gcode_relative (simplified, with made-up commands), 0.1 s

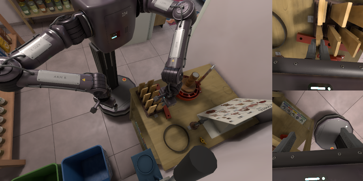R 335 -274 877, 0 0 -100, -89 -45 0, 110. L 550 2 898, 0 0 -100, -94 34 0, 8. Base. Camera 636 -368 1618, -32 36 -87, 67 74 6

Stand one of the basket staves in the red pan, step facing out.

T2 G91 G1 X-0.1 Y0.6 Z9.1 A0.0 B0.0 C0.0 S0.0
